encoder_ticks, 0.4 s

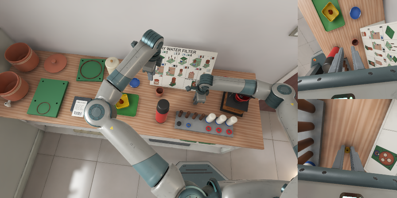R joints 79 5 -96 79 80 -81 -10, 607 70 714, 0 0 -100, 100 -8 0, 18. L joints 100 50 -84 91 97 -104 -68, 632 357 999, 0 0 -100, 94 -33 0, 25. Torso joints 607. Base. Camera 140 375 1827, 40 0 -92, -1 -100 0
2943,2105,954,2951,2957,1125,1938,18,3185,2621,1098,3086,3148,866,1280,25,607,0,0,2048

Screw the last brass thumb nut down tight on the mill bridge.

3024,2116,996,2995,3026,1061,1940,0,3185,2621,1098,3086,3148,866,1280,25,607,0,0,2048
